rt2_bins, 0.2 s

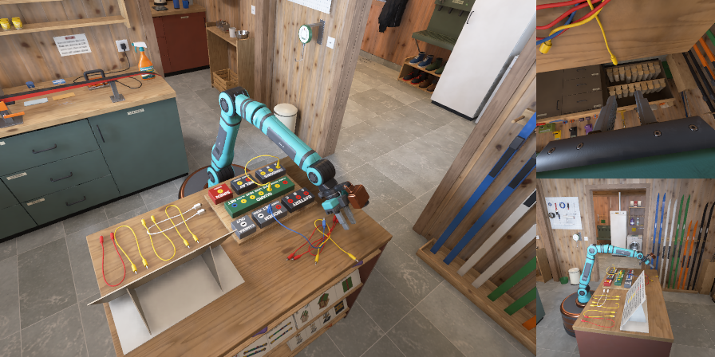R 855 424 138, 65 38 -66, -50 87 0, 32. Base. Camera 1442 -65 979, -71 20 -67, 23 97 4

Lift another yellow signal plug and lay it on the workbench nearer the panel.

0 150 131 113 127 128 139 180 128 128 128
